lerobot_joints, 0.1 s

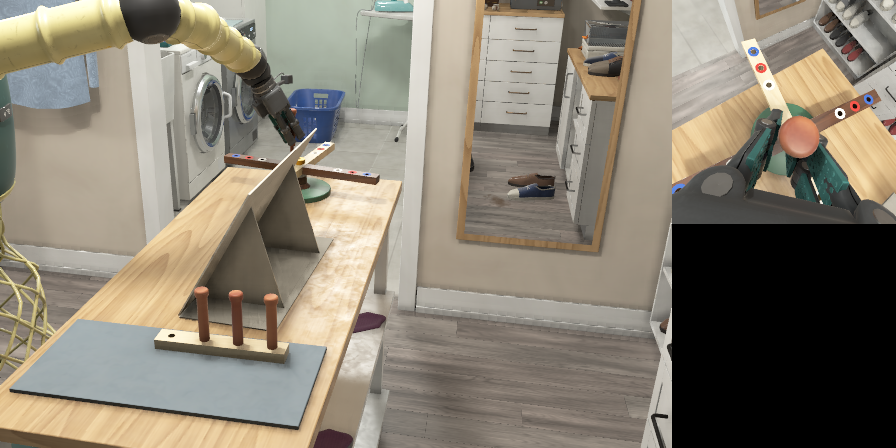R joints 106 -1 64 83 82 50 64, 803 303 159, 44 24 -87, 47 -88 0, 17. Torso joints 696. Camera 891 -1576 715, 2 92 -40, 100 -1 1
{"j1.pos": 105.5, "j2.pos": -1.0, "j3.pos": 64.4, "j4.pos": 83.4, "j5.pos": 81.5, "j6.pos": 50.2, "j7.pos": 63.7, "grip.pos": 15, "t1.pos": 696.4}

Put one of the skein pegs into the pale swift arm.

{"j1.pos": 103.5, "j2.pos": -5.2, "j3.pos": 65.6, "j4.pos": 76.6, "j5.pos": 83.5, "j6.pos": 49.6, "j7.pos": 57.2, "grip.pos": 0, "t1.pos": 696.4}
